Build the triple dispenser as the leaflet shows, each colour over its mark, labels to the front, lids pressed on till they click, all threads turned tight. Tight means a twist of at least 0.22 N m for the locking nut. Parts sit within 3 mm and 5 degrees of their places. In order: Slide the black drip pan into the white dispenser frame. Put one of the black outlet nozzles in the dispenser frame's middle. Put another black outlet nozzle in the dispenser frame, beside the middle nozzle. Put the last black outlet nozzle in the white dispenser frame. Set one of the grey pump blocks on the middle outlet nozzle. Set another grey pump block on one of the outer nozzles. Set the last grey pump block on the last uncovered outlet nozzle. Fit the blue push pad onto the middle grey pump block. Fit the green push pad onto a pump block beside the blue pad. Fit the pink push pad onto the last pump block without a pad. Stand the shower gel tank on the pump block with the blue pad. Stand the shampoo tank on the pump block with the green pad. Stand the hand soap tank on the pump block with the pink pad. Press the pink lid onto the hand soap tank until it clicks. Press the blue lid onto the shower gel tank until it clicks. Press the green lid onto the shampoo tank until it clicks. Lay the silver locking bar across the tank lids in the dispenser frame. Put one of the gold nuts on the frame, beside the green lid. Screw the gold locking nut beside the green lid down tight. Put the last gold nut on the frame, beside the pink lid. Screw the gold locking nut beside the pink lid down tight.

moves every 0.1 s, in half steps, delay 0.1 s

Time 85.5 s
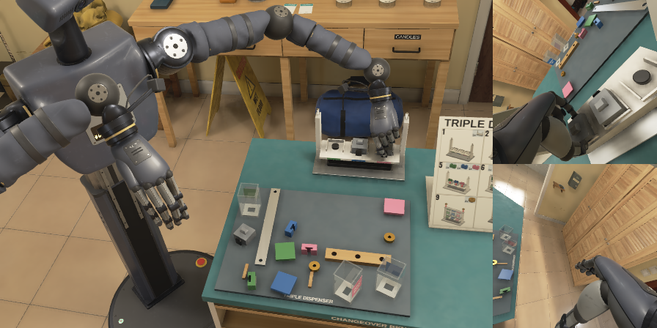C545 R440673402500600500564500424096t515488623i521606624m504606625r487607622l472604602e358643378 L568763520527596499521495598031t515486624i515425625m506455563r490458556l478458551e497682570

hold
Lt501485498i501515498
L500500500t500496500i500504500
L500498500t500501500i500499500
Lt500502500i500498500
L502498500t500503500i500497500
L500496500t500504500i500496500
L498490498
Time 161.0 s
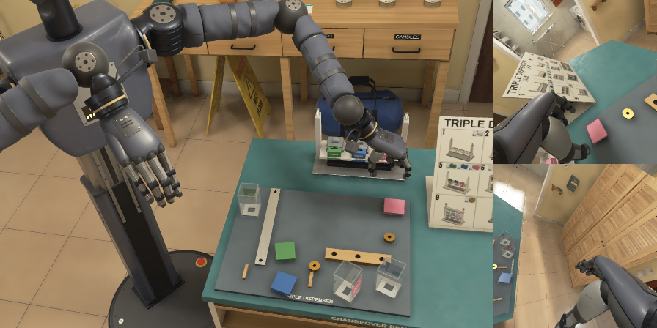C545 R440658402500600500564500424096t515488623i521606624m504606625r487607622l472604602e357627378 L562745472503600501403503525042t515492624i515414626m506456574r490460566l478461560e507668548

L483500373500516502500
L483502373498520502500
L481506373498522500500
L482514379500522500500e489514393
L482520387500522502500
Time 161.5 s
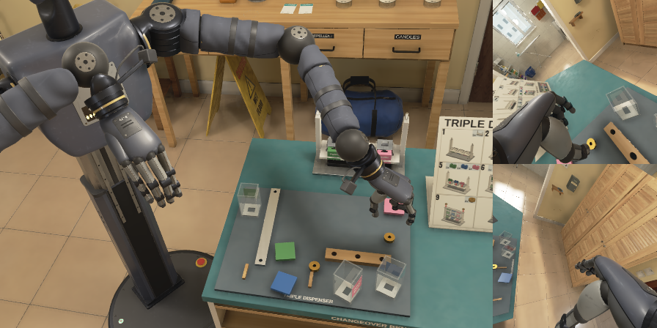C545 R440658402500600500564500424096t515488623i521606624m504606625r487607622l472604602e357627378 L557747438501600500408501540043t515493624i515414626m506456574r490460566l478461560e508674521

L486520409500520502500
L488520433498516500500
L495516460498510500500
L498512480500506500500
hold
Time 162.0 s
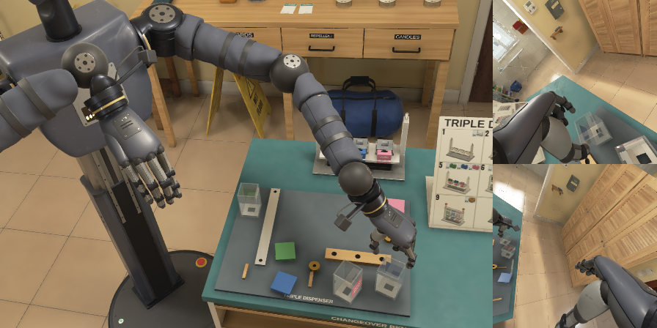C545 R440658402500600500564500424096t515488623i521606624m504606625r487607622l472604602e357627378 L553752415500600500416499554043t515493624i515414626m506456574r490460566l478461560e503678500

L500502498
hold
L498500500
hold
hold
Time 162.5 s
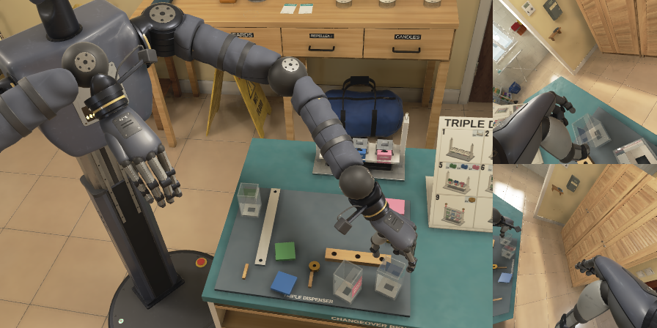C545 R440658402500600500565500424096t515488623i521606624m504606625r487607622l472604602e357627378 L553752414500600500417500555043t515493624i515414626m506456574r490460566l478461560e502679498

L500506502
L500514502
L500526500498500500500
L500532500
L500530500
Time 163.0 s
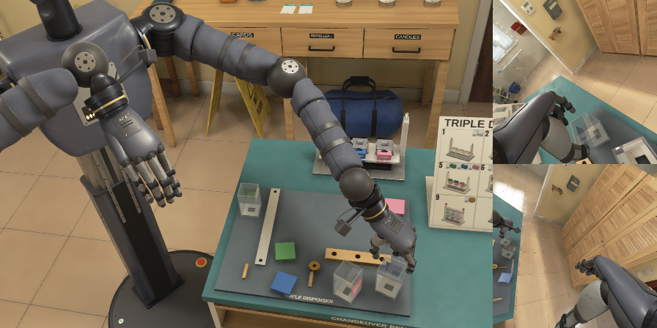C545 R440658402500600500564500424096t515488623i521606624m504606625r487607622l472604602e357627378 L553755415500600500417500555043t515493624i515414626m506456574r490460566l478461560e501680498

L502520500
L500510500
hold
hold
Lt500494500i500503500
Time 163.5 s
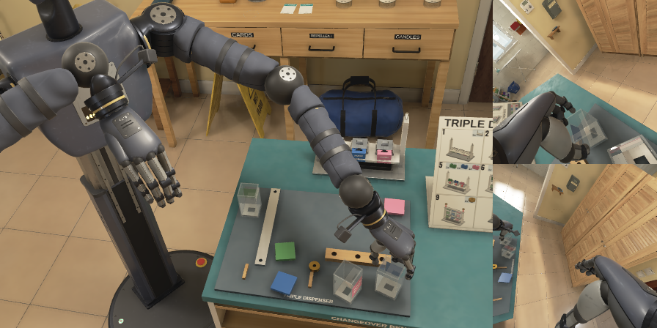C545 R440658402500600500564500424096t515488623i521606624m504606625r487607622l472604602e357627378 L553760414500600499417500555043t515493624i515414626m506456574r490460566l478461560e499683496

Lt500493500i500511500
hold
Lt500496500i500504500
Lt500501500i500501500
Lt501493500i501508499m500500499r500500499l501500499
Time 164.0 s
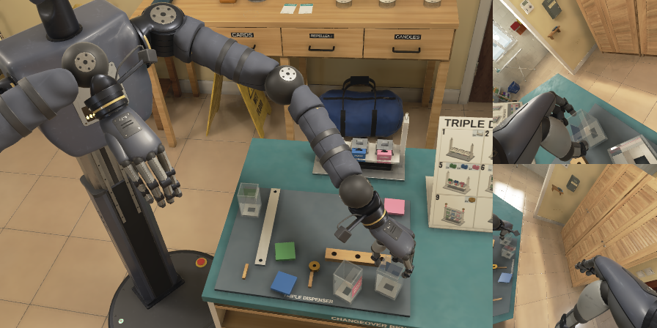C545 R440658402500600500564500424096t515488623i521606624m504606625r487607622l472604602e357627378 L553760415500600499417500555033t515487624i515421626m506456574r490460566l478461560e499683496

Lt501485498i501518497m500500497r500500497l501500497
Lt501478496i502522495
L500498500m500500497r500500497
L500494500t501477496i503523495m500500497r500500497l501499497
L500488500m500500497
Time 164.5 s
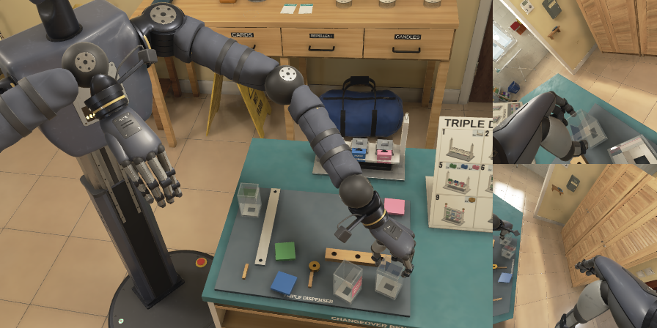C545 R440658402500600500564500424096t515488623i521606624m504606625r487607622l472604602e357627378 L553760415500600500417500555030t515485624i515424625m506456571r490460563l479461557e499683496

L500478500m500500497r500500497
L498470500t502478496i503521495m500500497r500499497l500500498
L498464500t501479497i502520496m500500497l500500498
L500466500t501481497i502519496m500500497r500499497l500500498
L500474500m500500497l500499498e508480505
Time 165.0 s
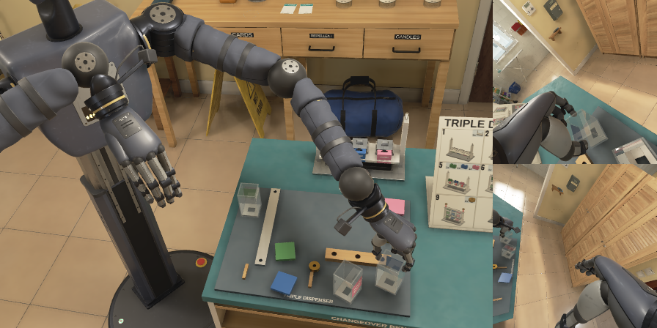C545 R440658402500600500564500424096t515488623i521606624m504606625r487607622l472604602e357627378 L553753415500600499417500555030t515486624i515424625m506456566r490459559l479460553e501680498

L500482500i502518496m500499498r500499498
Lt501482497
Li502517497m500499499r500499499l500499499
Lr500499499
hold
L498498502
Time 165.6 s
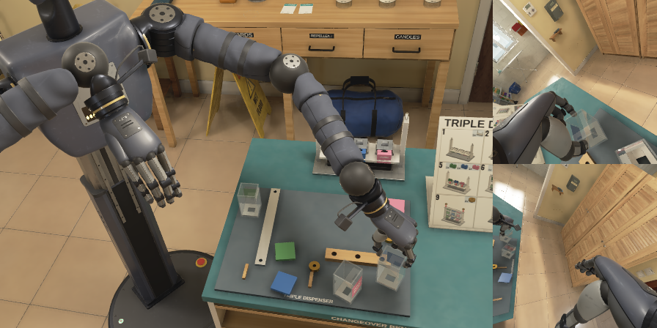C545 R440658402500600500564500424096t515488623i521606624m504606625r487607622l472604602e357627378 L553750414500600499417500555031t515486624i515424625m506455563r490458556l478459551e503677499

L499492508500504500500
L500486520500510500500
L501474540500520500500
L503462562500530500500
L505450584500542500500
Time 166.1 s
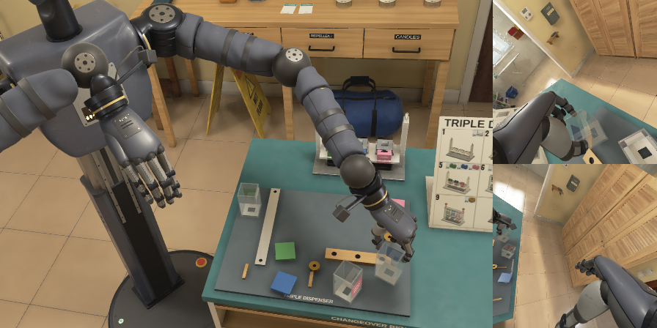C545 R440658402500600500564500424096t515488623i521606624m504606625r487607622l472604602e357627378 L553747419500600500421500562031t515485624i515424625m506455563r490458556l478458551e505675506

L503446600500550500500
L502448610500558502500
L502456610500564502500
L501470604500564502500
L498482598500564502500
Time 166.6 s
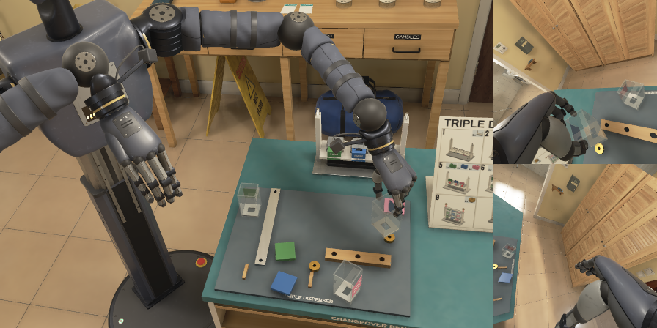C545 R440658402500600500565500424096t515488623i521606624m504606625r487607622l472604602e357627378 L555735445500600500458500591031t515485624i515424625m506455563r490458556l478458551e509669535

L498490598500568502500
L499496602500572502500
L497500603500576502500e495498516
L497500603500576502500
L497498603500574502500
